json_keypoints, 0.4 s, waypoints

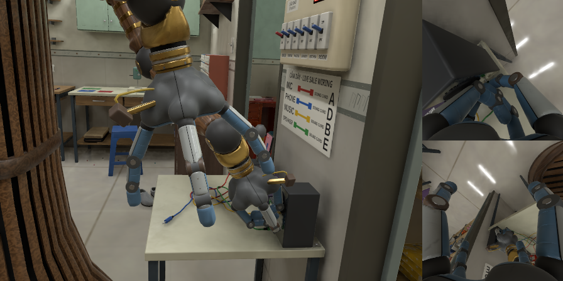R 398 -459 1048, 25 0 -97, 1 100 0, 195, tips 0 -110 179, 109 0 179, 0 109 179, -109 0 179. L 609 -231 825, 51 3 -86, 5 -100 0, 6, tips 0 1 166, -27 0 109, 0 -24 171, 15 -1 139. Base. Camera 356 -945 1248, 11 96 -26, 99 -10 4
{"right": {"points": [367.6, -458.9, 1164.2, 397.3, -566.5, 1047.7, 398.6, -351.1, 1048.4], "thumb": [0.0, -109.6, 178.9], "index": [109.4, 0.0, 179.0], "middle": [0.0, 109.4, 179.0], "ring": [-109.4, 0.0, 179.0]}, "left": {"points": [547.4, -234.5, 928.1, 609.8, -244.0, 825.2, 608.5, -218.4, 825.3], "thumb": [0.0, 1.4, 166.3], "index": [-26.9, 0.1, 108.7], "middle": [0.2, -23.9, 170.6], "ring": [15.3, -0.6, 138.8]}, "base": [0.0, 0.0, 0.000]}

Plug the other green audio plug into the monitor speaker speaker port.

{"right": {"points": [367.7, -458.9, 1164.1, 397.5, -566.5, 1047.7, 398.8, -351.1, 1048.4]}, "left": {"points": [547.3, -234.3, 927.4, 610.1, -253.5, 824.4, 607.9, -208.7, 824.5], "thumb": [0.0, 20.0, 170.5], "index": [-25.8, -0.1, 113.8], "middle": [-0.5, -25.8, 174.8], "ring": [21.5, -0.1, 128.2]}, "base": [0.0, 0.1, 0.000]}
